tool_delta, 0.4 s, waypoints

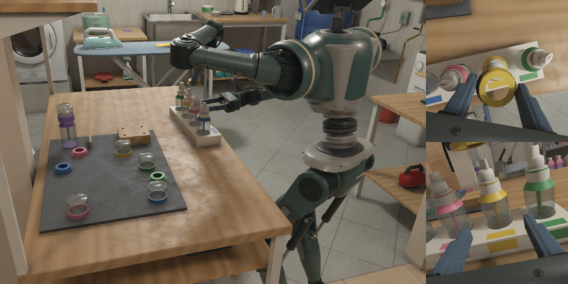R 0 563 1501, -93 8 -37, -37 1 93, 70. L -58 445 1465, -33 94 3, 5 -1 100, 53. Base. Camera 639, 2 44 90, 100 -3 0

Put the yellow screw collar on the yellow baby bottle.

R500500500500500500500 L513500522500500500488 B500500500
